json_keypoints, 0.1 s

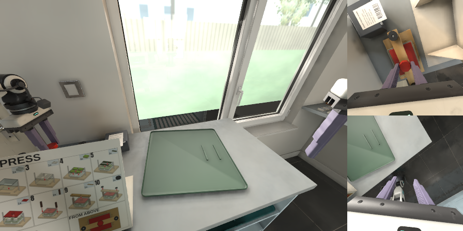R 360 -354 305, 0 1 -100, -48 -88 -1, 60. L 515 529 163, 0 0 -100, -99 -12 0, 41. Base. Camera 160 3 527, 86 3 -50, 3 -100 0
{"right": {"points": [360.2, -355.4, 425.4, 379.6, -319.1, 305.8, 341.3, -389.8, 305.1]}, "left": {"points": [514.9, 528.8, 283.1, 484.9, 524.9, 163.1, 544.9, 532.4, 163.1]}, "base": [0.0, 0.0, 0.000]}

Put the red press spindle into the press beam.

{"right": {"points": [360.4, -355.3, 425.2, 379.8, -318.9, 305.5, 341.4, -389.7, 304.9]}, "left": {"points": [516.0, 529.8, 282.2, 492.4, 537.8, 162.2, 539.5, 521.6, 162.2]}}
